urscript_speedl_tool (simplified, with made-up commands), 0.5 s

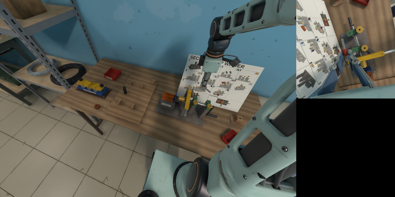R 301 424 413, 16 99 1, -39 7 -92, 16. Base. Camera 642, 0 80 60, 100 0 0

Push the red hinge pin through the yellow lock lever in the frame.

speedl(in_tool([-0.234, 0.008, 0.000, -0.04, 0.73, -0.12]), a=5)
rq_move(254)
set_base([0.000, 0.000, 0.000])
